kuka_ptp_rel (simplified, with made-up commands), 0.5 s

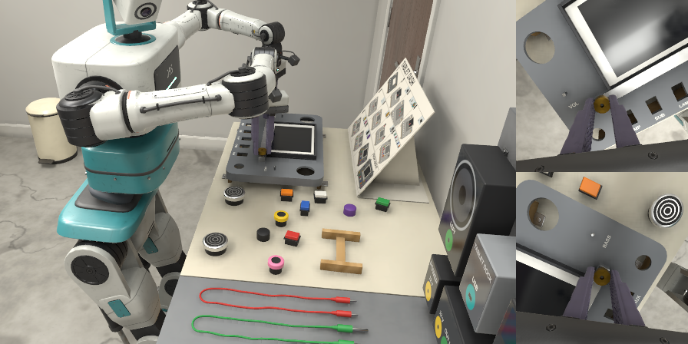R joints 98 -10 -95 83 -81 84 165, 358 133 84, 0 0 -100, -95 -30 0, 26. L joints 115 83 -114 121 -87 89 -165, 357 381 85, 0 0 -100, -37 -93 0, 24. Torso joints 367. Base. Camera 459 -1030 720, -8 85 -52, 99 11 2

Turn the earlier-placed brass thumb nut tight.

R: PTP_REL {A1 -0.01, A2 -0.02, A3 0.01, A4 -0.03, A5 0.00, A6 0.03, A7 0.22}
R: GRIP(35.6)
L: PTP_REL {A1 -0.09, A2 -0.25, A3 0.03, A4 -0.10, A5 0.03, A6 0.15, A7 0.00}
L: GRIP(36.0)
